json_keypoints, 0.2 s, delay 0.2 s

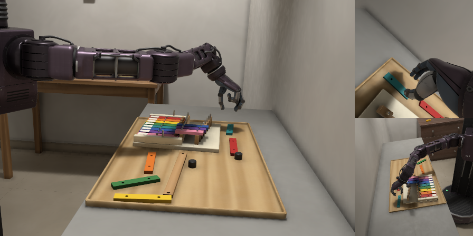R 614 -439 93, -1 1 -100, 49 -87 -1, 32, tips 13 17 104, 20 62 105, 5 62 105, -8 34 55, -18 33 49. Base. Camera -532 -981 401, 80 53 -27, 56 -83 4
{"arm": {"points": [614.4, -439.6, 212.6, 600.8, -415.9, 92.8, 626.6, -461.6, 92.3], "thumb": [12.6, 16.8, 104.2], "index": [20.0, 62.0, 105.3], "middle": [4.9, 61.8, 105.2], "ring": [-8.1, 33.8, 55.4], "little": [-18.2, 32.9, 49.5]}, "base": [0.0, 0.0, 0.000]}

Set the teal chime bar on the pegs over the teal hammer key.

{"arm": {"points": [624.7, -443.1, 167.1, 613.9, -418.9, 47.2, 635.0, -466.9, 47.0], "thumb": [12.5, 16.6, 104.4], "index": [19.7, 62.3, 105.3], "ring": [-8.2, 34.1, 54.7], "little": [-18.1, 32.9, 49.6]}, "base": [-0.1, 0.0, 0.000]}
